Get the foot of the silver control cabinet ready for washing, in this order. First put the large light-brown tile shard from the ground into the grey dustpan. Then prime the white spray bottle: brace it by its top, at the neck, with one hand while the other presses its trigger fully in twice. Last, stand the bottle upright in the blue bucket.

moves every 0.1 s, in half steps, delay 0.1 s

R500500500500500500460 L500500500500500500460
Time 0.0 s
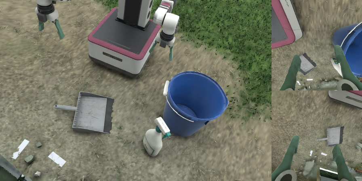C553 R421675462500600500592500461100e449638513 L561697465500600500592500461100e567649526

R497500494500504500460 L491496493500504500460
R496500486498512498460 L477492479498510502460
R493498477494520497500 L459488463499516504500
R489498465492524497460 L444484453499522506500
R489498459491530495460 L434478444497526506460
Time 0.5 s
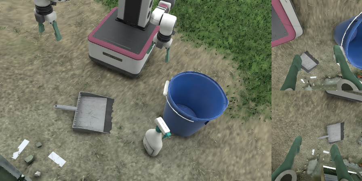C553 R420675457501600496586497449078e446636511 L552694458497600499587502450088e560650518

R488498457491534495460 L428476439497530506500
R486496455489534495460 L425474437497530506500
R486496455489532495460 L426474439497530506500
R486496457489532495460 L426472439497530506500
R486496457489534495467 L426472439497530506500
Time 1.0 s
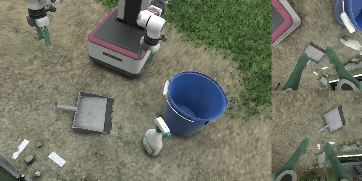C553 R416674446504599488568489427042e442632507 L534688443491600498571505430056e550650503

R486496455489534495500 L424472441495530507500
R486496457489534493500 L424470441495530507500
R485494460489534493500 L424470441495530507500
R486494457489532495500 L424468443495530507500
R487494459489532495500 L424466445495530507500
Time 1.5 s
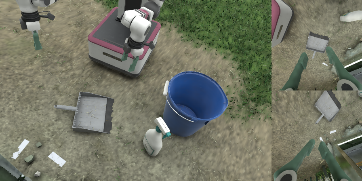C553 R412673433503597476537477410013e438625500 L510679425485599498544505410056e536641482

R487494459489534495500 L424466445495530507500
R487494459489534493500 L424466445495532507500
R487492461489532493500 L424464445495532507500
R485492464489532495500 L427464451495530507500
R488494467491530495500 L434466456493526507500
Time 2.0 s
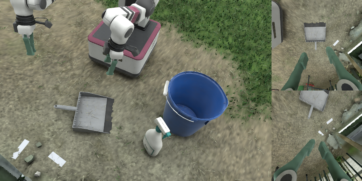C553 R408671422499594467505467406013e437618495 L489669410479598500515504401056e525625465

R491494475494524497500 L447470464493522507500
R493496481494516499500 L460478475495516505500
R496498488496508499500 L478488485496508502500
R498498496498504498500 L493496493
R500498500 L500500498
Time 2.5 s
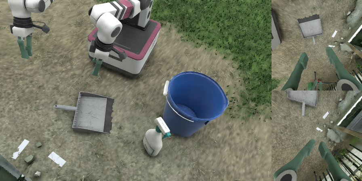C553 R406670418497593463491463408013e437614492 L479664404476597500502500400056e520615459

hold
hold
R500502500
R500506500e500506498 L500506500e500508500
R500512500e500514500 L500514500e500516500
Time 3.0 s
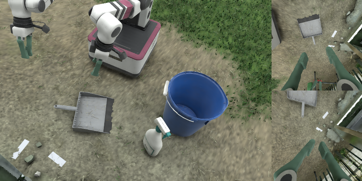C553 R406671418497593463491462408013e437614492 L479664404476597499503500400056e520615459

R500520500e500522500 L500522500e500522500
R500528500e500528500 L500526500e500528500
R500534500e500534500 L500532500e500534500
R500538500e500538500 L500538500e500538500
R500544500e502538498 L500544500e500540500
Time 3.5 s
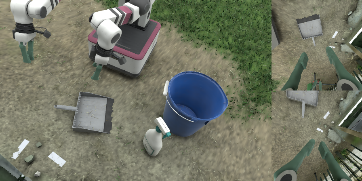C553 R407680418497593463491462408013e437623492 L479673404476597500503500400056e520624459

R500550500e502536498 L500550500e500542500
R500546500e502538498 L500548500e500542500
R500540500e500540500 L500540500e500540500
R500538500e500538500 L500540500e500540500
R500536500e500538500 L500536500e500540500
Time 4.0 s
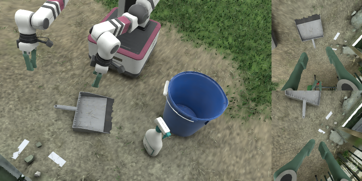C553 R406692418497593463491463408013e437634492 L479686404476597499503500400056e520635459

R500538500e500538500 L500536500e500540500
R500540500e500538500 L500540500e500540500
R500538500e500540500 L500540500e500540500
R500538500e500540500 L500538500e500540500
R500538500e500540500 L500538500e500540500
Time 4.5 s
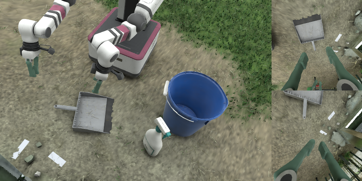C553 R407702418497593463491462408013e437642492 L479696404476597499503500400056e520644459

R500540500e500538500 L500540500e500540500
R500540500e500538500 L500540500e500540500
R500538500e500540500 L500538500e500540500
R500538500e500540500 L500538500e500542500
R500542500e500540500 L500540500e500542500
